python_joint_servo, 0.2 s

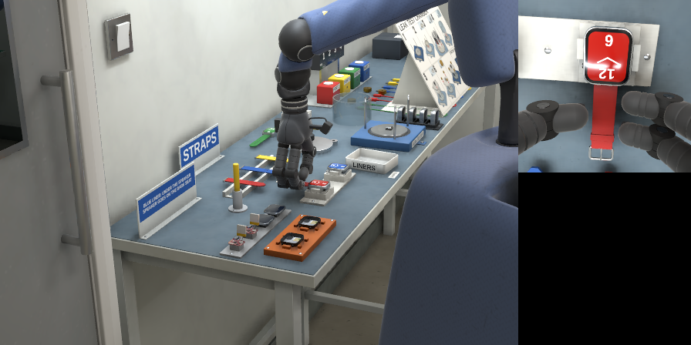R joints 131 24 -127 106 -65 30 47, 742 -120 29, -1 -3 -100, -49 87 -2, 27, tips 0 -26 159, 15 24 161, -15 24 160. Torso joints 446. Base. Camera -744 993 768, 77 -52 -36, -57 -82 -3
arm.servo_j([2.279, 0.418, -2.208, 1.849, -1.137, 0.525, 0.818])
arm.gripper.move(0.027)
arm.move_thumb(0.000, -0.026, 0.159)
arm.move_index(0.015, 0.024, 0.161)
arm.move_middle(-0.015, 0.024, 0.160)
torso.move(0.446)
base.move(0.000, 0.000, 0.000)

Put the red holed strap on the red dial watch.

arm.servo_j([2.281, 0.419, -2.208, 1.852, -1.135, 0.521, 0.815])
arm.gripper.move(0.028)
arm.move_thumb(0.000, -0.027, 0.159)
arm.move_index(0.015, 0.025, 0.160)
arm.move_middle(-0.015, 0.025, 0.160)
